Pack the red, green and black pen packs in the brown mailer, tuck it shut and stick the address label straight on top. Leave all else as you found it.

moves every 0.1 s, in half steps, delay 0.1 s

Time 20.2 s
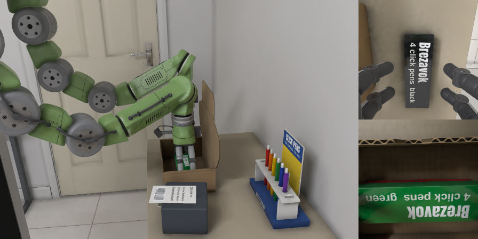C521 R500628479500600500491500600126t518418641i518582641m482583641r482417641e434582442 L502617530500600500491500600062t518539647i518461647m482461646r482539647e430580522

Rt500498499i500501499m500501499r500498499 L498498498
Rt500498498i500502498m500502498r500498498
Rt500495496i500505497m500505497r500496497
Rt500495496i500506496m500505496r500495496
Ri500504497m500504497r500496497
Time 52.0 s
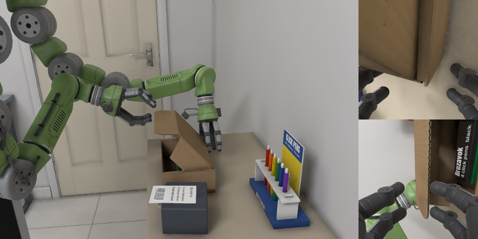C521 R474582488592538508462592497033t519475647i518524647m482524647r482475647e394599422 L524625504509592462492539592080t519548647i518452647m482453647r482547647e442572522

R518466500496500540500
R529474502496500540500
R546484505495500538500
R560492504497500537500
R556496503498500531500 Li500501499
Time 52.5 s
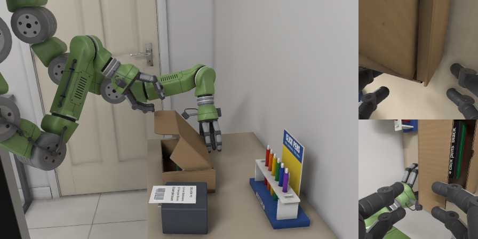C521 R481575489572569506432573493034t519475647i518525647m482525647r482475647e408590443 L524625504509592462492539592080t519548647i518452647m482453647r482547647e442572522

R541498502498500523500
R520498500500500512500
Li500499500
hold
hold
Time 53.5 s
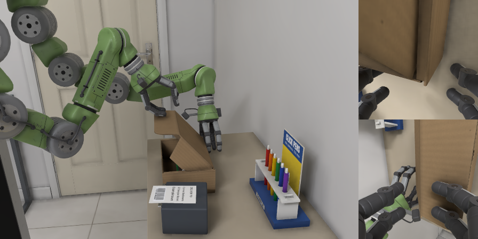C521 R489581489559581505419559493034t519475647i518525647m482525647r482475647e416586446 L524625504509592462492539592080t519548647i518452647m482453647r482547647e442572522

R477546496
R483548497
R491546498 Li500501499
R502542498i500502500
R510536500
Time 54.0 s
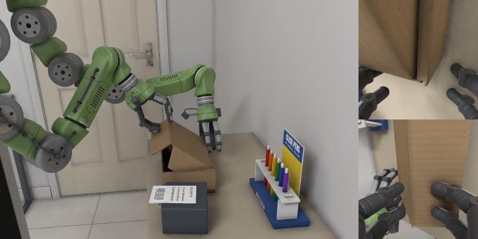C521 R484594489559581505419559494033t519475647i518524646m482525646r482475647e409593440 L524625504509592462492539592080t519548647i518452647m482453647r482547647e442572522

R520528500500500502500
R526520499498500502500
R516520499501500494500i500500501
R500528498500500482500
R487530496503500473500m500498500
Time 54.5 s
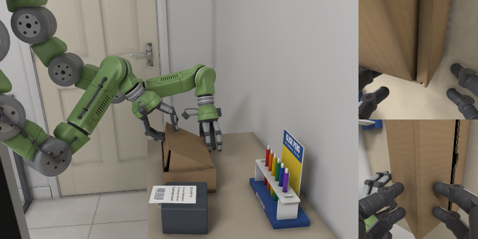C521 R488602489558581505419559494036t519475647i518527646m482527647r482475647e409594438 L524625504509592462491539592079t519548647i518453646m482453647r482547647e442572522

R483526497502500471500i500498500 Li500500501
R485516497501500485500m500498500r500501500
R489508498501500504500i500498500
R496500499498500521500t499502499m500498500
R496498499496500533500m500498500r500503499
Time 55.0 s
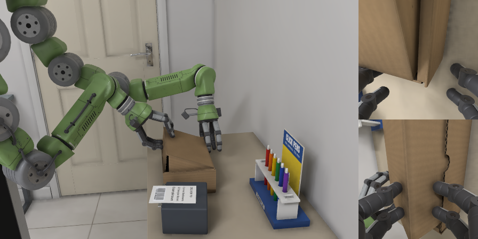C521 R485607489569572505428569495037t519473647i518526647m482526647r482473647e401598431 L524625504509592462491539592079t519548647i518453647m482453647r482547647e442572522

R496494499496500540500t500503499
R496494499496500540500m500501500r500503500
R494498499498500539500t500503500m500501500r500503500
R494506499498500539500
R492514500498500533500r500504499
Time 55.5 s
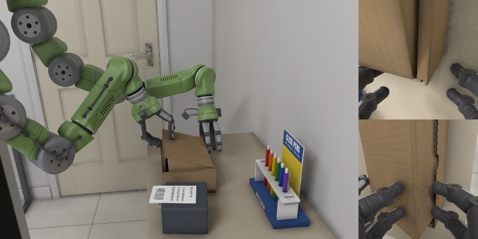C521 R484607489544590503410544493035t518474646i518525647m482524647r482473647e413592440 L524625504509592462492539592080t519548647i518452647m482453647r482547647e442572522

R492522500499500525500r500504499
R492526500499500516500r500505499
R494524499t500499500
R493520497500500502500
R495516497
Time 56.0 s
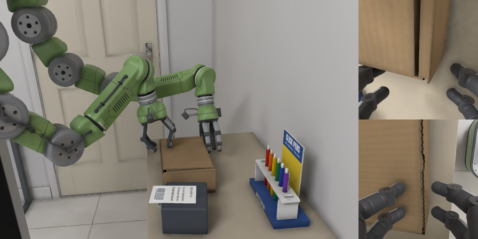C521 R482613489521598502403521492033t518476647i518525647m482525647r482475646e418589442 L524625504509592462492539592080t519548647i518452647m482453647r482547647e441572522

R498510498
hold
hold
R496484499 L502484502
R491468494500500498500m500499500e498480500 L505470505t500498500i500502500m500501500r500499500e506494501
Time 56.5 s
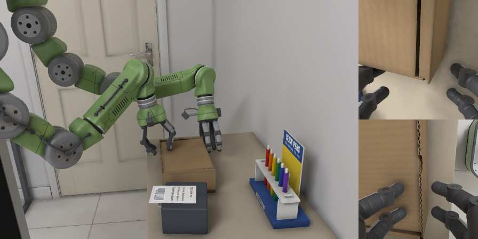C521 R481615489521598502403521492034t518475647i518525647m482525647r482476646e417590442 L524625504509592462492539592080t519548647i518452647m482453647r482547647e442572522

R486464472498502488500r500499501e497486496 L503464505t500496500i500506500m500507500r500493500e511488504
R481472447497504476500i500499500r500499501 L499464504t500498500i500501500m500502500r500498500
R478490421499504464500t500501500m500499500 L491468504i500501500m500502500r500498500
R477504403500506457500t500502500i500498500m500498500 L486470503t500493499i500510499m500510499r500490499
R477510396499508453500t500504499i500494498m500495499r500506498 L484472501498500500500t500499500i500502500m500502500r500498500
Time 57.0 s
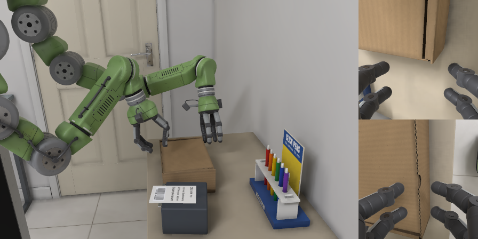C521 R478609478537593500407537494033t518475647i518524647m482524647r482477647e408593434 L524617506509592462492539592074t519545647i518455647m482456647r482544647e443570523

R480514398498508451500t500502500i500498500m500498500r500501500 L484476501t500495500i500505500m500505500r500495500
R480514400499506453500t500504499i500494499m500495499r500506499 L482478502t500499500i500502500m500502500r500498500
R480514400499506453500t500501501i500501501m500500501r500499501 L482478502498502500500t500492499i500511498m500511499r500489499
R480516398499508453500 L480480500t500498500i500502500m500502500r500498500
R480516400501506453500t500499500i500501500m500501500r500499500 L477480498496500501500t500495500i500505500m500505500r500495500
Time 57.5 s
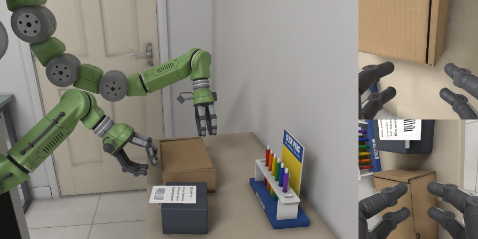C521 R474611450573569496431573499023t518480646i518519646m482520646r482481646e376597403 L520610507509591460492540591060t519539646i518463646m482464646r482536646e440571524

R482516408501504455500t501500500 L477484496496500501500t500496501i500503501
R482516420500504461500 L477484496494502501500t500495500i500505500m500504500r500496500
R486512440500502471500t500501500 L478486494492502502500t500495500i500505500m500504500r500496500
R490510461500500480500 L478488492492502502500t500495500i500505500m500504501r500496501
R494506481 L478488490492502502500t500495500i500505500m500504500r500496500
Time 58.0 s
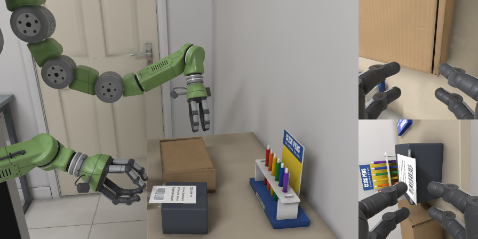C521 R470614427592539494461592502025t519480647i518520646m482520646r482480646e346582392 L514606505508590456492544589046t519532647i518470647m482470646r482530646e436572524

L477490488492502502500t500495500i500505500m500505500r500496500
L477490486492502502500t500495500i500505500m500505500r500495500
L479492488492502502500t500495500i500505500m500505500r500495500
L486494493t500498500i500501500m500501500r500498500
L495496497498500500500t500493498i500509497m500509497r500491497
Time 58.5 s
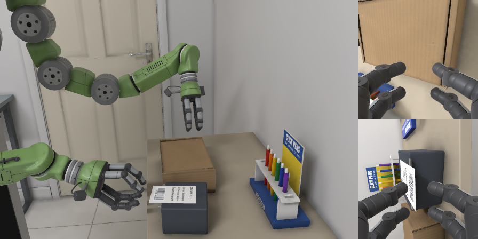C521 R469615424594535494466594502024t518480647i518520646m482521646r482480646e343580394 L509603502506586450493551586031t519524647i518477647m482476647r482524647e432574524

Lt500498500i500501500m500502500r500498500
Lt500495499i500508498m500508498r500492498
Lt500502501i500498501m500498501r500502501
Li500497501r500502501
R498498500 Lt500502501
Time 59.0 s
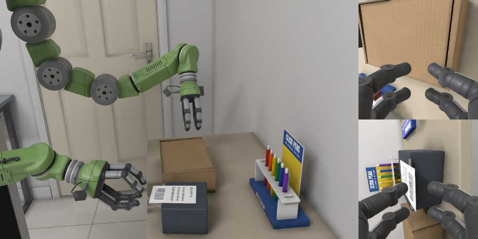C521 R470615424594535494466594502024t518480647i518520646m482521646r482480646e343580394 L508603501506586449493551586021t519520646i518482645m482482645r482518645e432574524

R498496502 Lm500498501
hold
hold
hold
R510504498e501522516 Le502508502
R522508498
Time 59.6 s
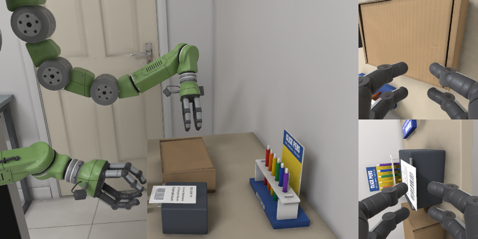C521 R470615424594535494466594502024t518480647i518520646m482521646r482480646e343580394 L508603501506586449493551586026t519521647i518479646m482479647r482521646e432574524

R531504500
R533502500t500503500i500498500m500498500r500502500
R528502498t500505500i500496500m500496500r500504500 L496500501
R522500498t500505500r500504500
R512500498i500496500m500496500r500504500
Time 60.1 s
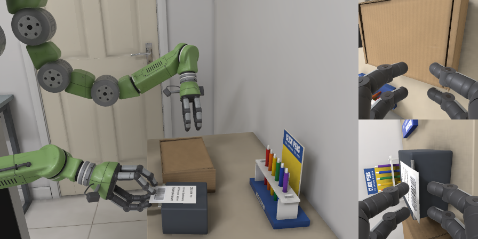C521 R477616424594534493466594502022t518482647i518519646m482520646r482481646e346587403 L508603502506586449493551586026t519521647i518479646m482479647r482521646e433575524

Rt500502499i500497499m500497499r500503499
Rt500506498i500492498m500492498r500508498
Rt500503500i500497500m500497500r500503500
Rt500503501i500498501m500498501r500503501
Rt500502501i500498501m500499501r500502501
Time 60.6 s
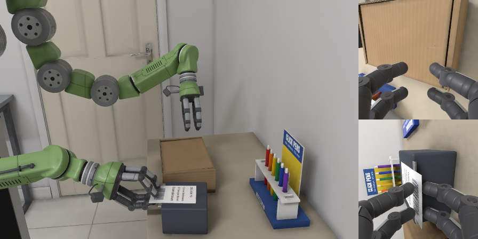C521 R479616424594535494466594502006t518489645i518511645m482512645r482489645e347588405 L508603502506586449493551586026t519521647i518479646m482479647r482521646e432575524

Rt500504501i500497501m500497501r500503501
Rt500505500i500496500m500496500r500504500
Rt500505500i500496500m500496500r500505500
R498496500t500501500i500495500m500495500r500505500
R498484500
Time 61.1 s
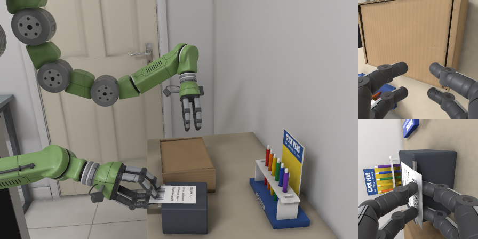C521 R479616424594535494466594502000t518493647i518509647m482509646r482492647e347588405 L508603502506586449493551586026t519521647i518479646m482479647r482521646e433575524

R500472500t500504498i500496498m500497498r500503498
R502464500t500508496i500493496m500493496r500508495
R500458500
R496452501
R496448501t500506498
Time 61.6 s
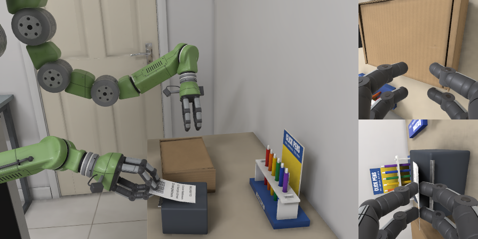C521 R480609424594535494466594502000t518495646i518507646m482507646r482494646e347588406 L508603502506586449493551586026t519521647i518479646m482479647r482521646e433575524

R496450501r500507497
R498458500i500492496
R498476498
Re500484498
R498498500
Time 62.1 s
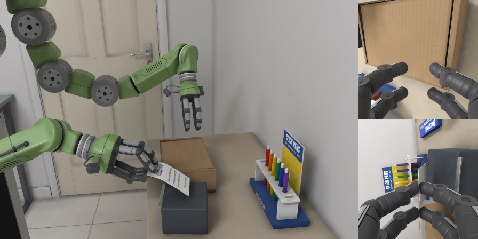C521 R479598424594535494465594502000t518495646i518508646m482507646r482494646e348588405 L508603502506586449493551586026t519521647i518479646m482479647r482521646e433575524

hold
R498498502
R502498518
R508496539500498498500
R514494562500496500500
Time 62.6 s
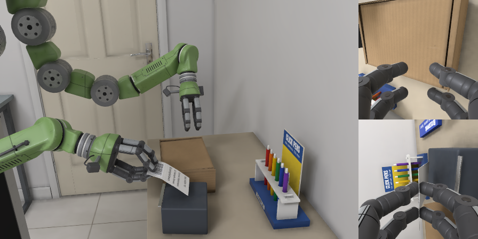C521 R480597426594535494466594502000t518495646i518508646m482507646r482494646e349589404 L508603502506586449493551586026t519521647i518479646m482479647r482521646e433575524

R519492584500496500500
R520492598500494500500
R521496604500492500500
R521496606502492500500
R518498602500492500500
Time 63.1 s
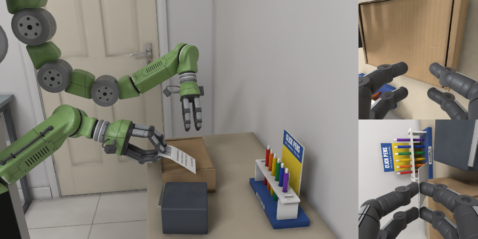C521 R485596449594534498466594500000t518495646i518508646m482507646r482494646e372597400 L508603501506586449493551586026t519521647i518479646m482479647r482521646e433575524

R516500591500492500500
R514500573500492502500
R511500555500492502500
R506504542500492500500
R504514530502492500500
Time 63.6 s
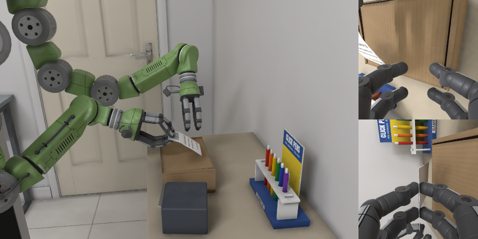C521 R490596472594534504466594498000t518495646i518508646m482507646r482494646e387601412 L508603502506586449493551586026t519521647i518479646m482479647r482521646e432575524

R502522520502494500500
R500528510500496502500
R496530503499498506500 L499500496t500498500i500502500m500502500r500499500
R493526497499500516500 L499502484t500496499i500505499m500506499r500495499
R491522498497500527500 L498504470t500497500i500502500m500502500r500498500
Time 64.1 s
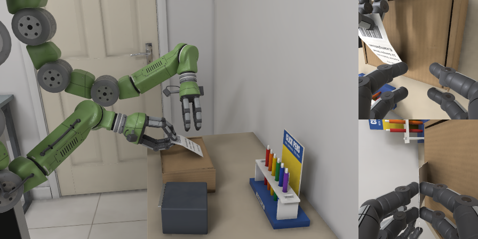C521 R491603477593536508464593497000t518495646i518508646m482507646r482494646e388602413 L508603501506586449493551586026t519521647i518479646m482479647r482521646e432575524

R492518500498500529500 L500508457t500497499i500503499m500503499r500497499
R494514499497500525500 L500512449t500492497i500511496m500511496r500489496
R496506499499500516500 L500514447t500496500i500504500m500504500r500496500
L500518447
L500522457500498500500t500498499i500504499m500504499r500496499
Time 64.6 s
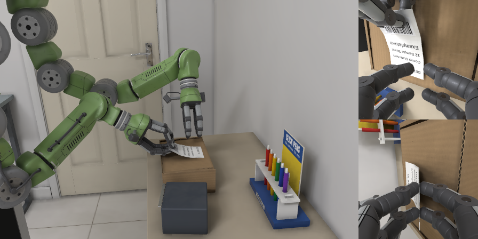C521 R489608477583555507445583495000t518495646i518508646m482507646r482494646e391601417 L508606490506586449493551586009t519513645i518488644m482489644r482512644e432578519

L500526469t500501501i500499501m500499501r500501501
L499524484t500496499i500505498m500506498r500495498
R498500500t500504498i500493497m500495498r500505498 L499518494t500491497i500512495m500513495r500488495
Rt500501499i500498499m500498499r500502499 L498510500t500502501i500498501m500497501r500502501
Rt500499500i500501500m500501500r500499500 Li500494503r500506503
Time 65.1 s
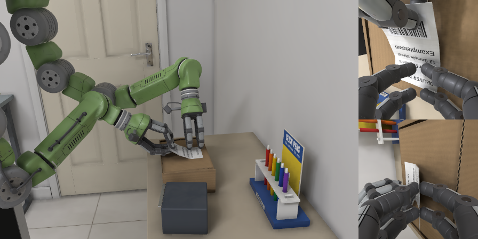C521 R489608476583556507444583495000t518495646i518508646m482507646r482494646e391601417 L509612483506586449492551586005t519510645i518490645m482490645r482510645e431580516

Rt500499500i500501500m500501500 Lt500508503
Rt500498500i500502500m500502500r500498500 Lt500508503r500505502
Rt500498500i500502500m500503500r500497500 Lt500508503r500505502
Rt500493500i500506500m500506500r500494500 Lt500509503r500506502
Rt500488500i500511500m500513500r500488501 Lt500509503
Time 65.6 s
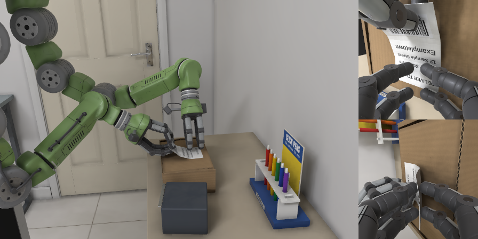C521 R489608476583556507444583495002t518493647i518510646m482510646r482492646e391601417 L509612483506586449492551585008t518510645i518486646m482486646r482511645e431580516

Ri500509500m500514500r500490501 Lt500509503r500506502
Ri500505500m500512500 Lt500509503r500506502
Rm500508499r500497500 Lt500510503r500506502
Lt500510504r500507503
Rm500504500
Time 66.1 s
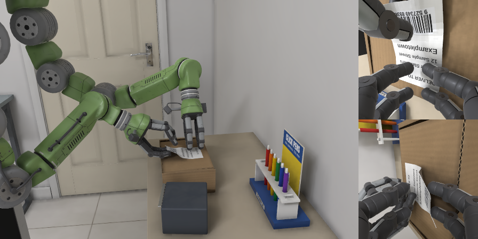C521 R489608476583556507444583496023t518481647i518520646m482524646r482481647e391601417 L509612482506586449492551585010t519512645i518486646m482486646r482512646e431580516

Rm500503500 Lt500510504
hold
Rm500502501 Lt499510503r500506502
Rm500501501
Rt500498500i500502500m500503501r500498500 Lt499511503
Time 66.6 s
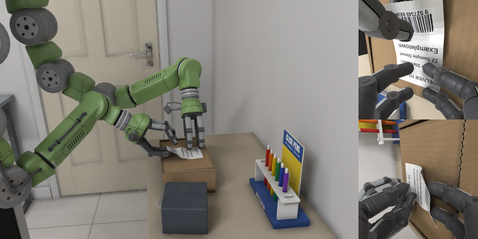C521 R489608476583556507444583496023t518481647i518520646m482524646r482481647e391601418 L509612482506586449492551585011t519513646i518486646m482486646r482513647e431580516

R498498500 L496510503
R496494501 L496512503t500511503
R494492501t500498500i500502500m500504501r500498500 L496514503
R494494501t500498500m500503500r500498500 Lr500507501
R490494500 Lt500512504r500507502
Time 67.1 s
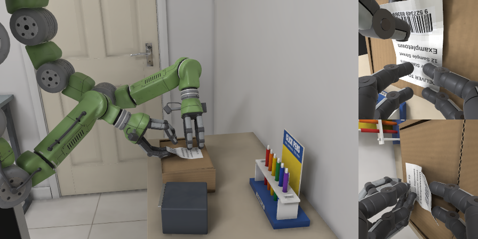C521 R489607476583556507444583496027t518479647i518522647m482527647r482479647e391601418 L509612483506586449492551585010t518513646i518486646m482486646r482513647e431580516

R490496500m500498499 Lr500508502
R492498500m500495500
R492498500m500495500 L496512501500500500500t500513504
R492498500
R490498500 Lr500508502
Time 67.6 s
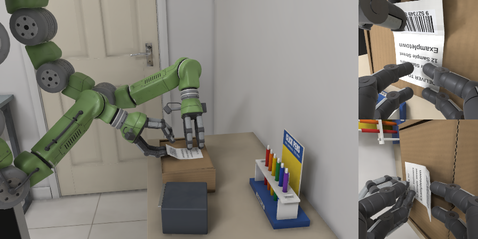C521 R487607476583556507444583495030t518477647i518523647m482525647r482477647e390601416 L509612483506586449492551585010t518513646i518486646m482486646r482513646e431580516

R484496499
R477496498 Lt501513504
R481498498
Lr500508503
hold
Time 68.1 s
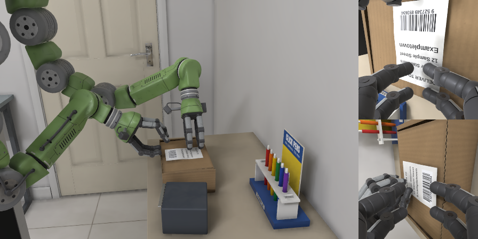C521 R482606476583556507444583495030t518477647i518523647m482523647r482477647e389601414 L509612483506586449493552585011t518513646i518486646m482486646r482514646e431580516

hold
hold
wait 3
R502492502498500513500t500501500i500498500m500498500r500502500 L496500509
R504484501497500525500t500505499i500493498m500492498r500507498 L496488519
R507478503496500533500t500502500i500498500m500497500r500502500 L494484540t500510503r500505502
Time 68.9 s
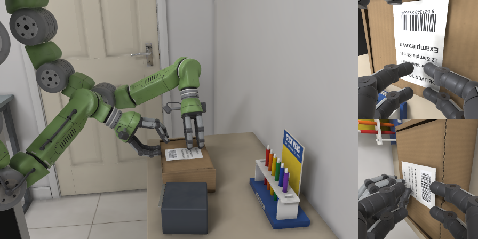C521 R482606476582557507443582495030t518477647i518523647m482523647r482477647e390601416 L509611483507586449493551585011t519514647i518486646m482486646r482515647e431580517

R507476503497500535500t500502499i500498499m500497499r500503499 L491486559t500505501r500497499
R513478504497500535500t500505498i500494498m500493498r500507498 L492494561t500497499r500494498
R527482505496500531500t500501500i500501500m500501500r500499500 L492504553t500491497
R556492505498500519500t500502500i500497500m500497500r500503500 L495514536t499491497r500496498
R583504506500500508500t500503500i500495499m500495499r500505499 L498520519r500498499
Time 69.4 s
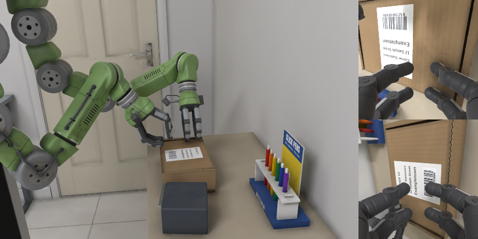C521 R486601477559581505419559493017t518483645i518516645m482515645r482484645e405597431 L507609497506586449492552585018t519520648i518486646m482486646r482516647e430579522

R597512507t500499501i500502501m500501501r500498501 L499514506t500497499
R599516507t500502500i500497500m500497500r500503500
R580526504t500499501i500503502m500504502r500497502 Lt500501501
R556536503m500502501
R529538502 Lr500502501
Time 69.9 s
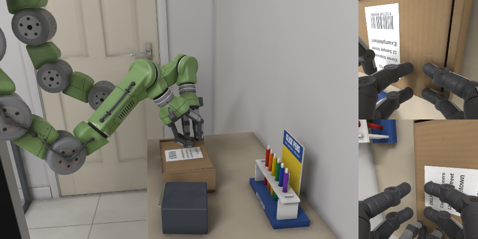C521 R509604479555584504417555493016t518484646i518515646m482514646r482485646e421592439 L507612499506586449492552585010t519512646i518486646m482486646r482513646e430580523

R508534500 Lt500503501
R487520498m500501500
R471506498 Lr500503501
R460504496 Lt500503501
R456502494 Lt500503502
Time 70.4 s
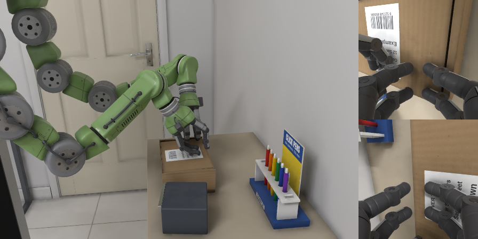C521 R512611479555583505417556493017t518483647i518516646m482515646r482483647e420594438 L507612499506586449493551585010t519512646i518486646m482486646r482513646e430580523

R455502497m500502501 Lt500504502
R455502497i500502501m500503501 Lr500503501
R456502496i500503501
R456504494 Lr500503501
R456504494
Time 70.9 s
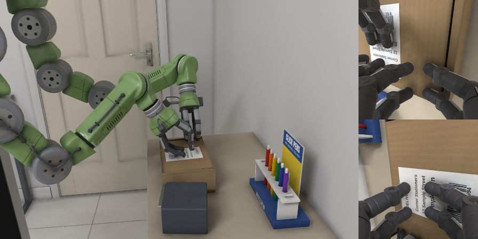C521 R500611478556583505417556493017t518483647i518516647m482516647r482483647e411597434 L507612499506586449493551585011t518513646i518486646m482486646r482513646e430580523

R456504496 Lt500505502r500503502
R461502498m500503501
R469500496i500503501m500504501 L498500500
R479486496i500503501 L498488502
R487466498t500498500i500506500m500506500r500497500 L497470507t500506501i500498500m500499500r500504501
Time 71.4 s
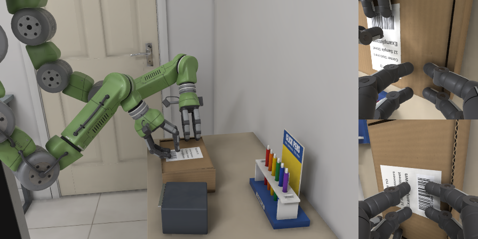C521 R490612477556583505417556493018t518483647i518516647m482516647r482483647e405598430 L507611499506586449493551585011t518514647i518486646m482486646r482514647e430580523

R490452492500500502500i500502500m500502500 L495450513t500502499r500501499
R490448482499500506500t500497500 L489438518t500499498i500498500m500498500
R493456473500500508500t500496500i500502500m500501500r500496500 L487442519t500500499i500497500m500496500r500502499
R496466470500500508500t500497500i500501500r500497500 L487452517i500497500
R498472470498500511500t500495500i500505500m500505500r500494500 L487458517t500504500i500495500m500494500r500505499
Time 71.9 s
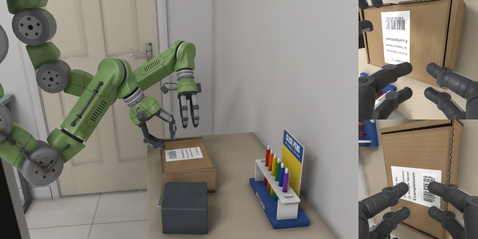C521 R487601473553585505415553493025t518480647i518520647m482521647r482480647e407595432 L506599503507586449492551585017t518517647i518484646m482484646r482517647e431575525

R498474470498500511500t500498500i500502500m500502500r500498500 L487460519t500502500i500497500m500497500r500502500
R498474470498500511500t500494500i500507500m500506500r500494500 L485460519t500505500i500494500m500494500r500506500
R498476470498500511500t500498500i500502500m500502500r500498500 L484460520t500502500i500497500m500497500r500503500
R498476472500502508500t500494500i500507500m500507500r500493500 L485464517t500506500i500494500m500494500r500506500
R497480474500502508500 L488470513t500504500
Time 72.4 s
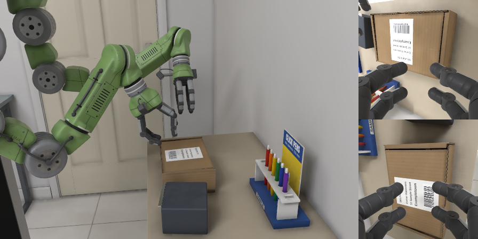C521 R487594466545589504411545492036t518474647i518526647m482525647r482475647e411590432 L503589508507586449492551585028t518522647i518478647m482478646r482522647e429566527

R497488484t500496500 L493482507
R499496494
Re498490498
hold
hold
